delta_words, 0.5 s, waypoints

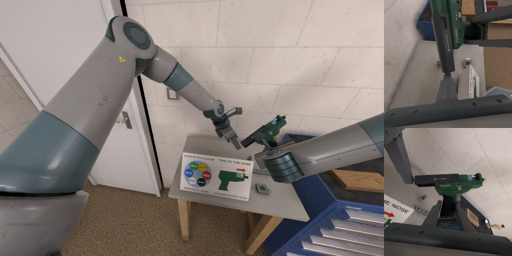R 351 381 420, 46 46 76, 77 -63 -9, 42. L 231 437 490, 56 83 5, 12 -1 -99, 0. Base. Camera 634, 0 55 84, 100 0 0

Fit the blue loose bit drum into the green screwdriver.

R up 3 near 1 tipaway 0 close 10 L right 0 tipaway 0 open 1 B500500500
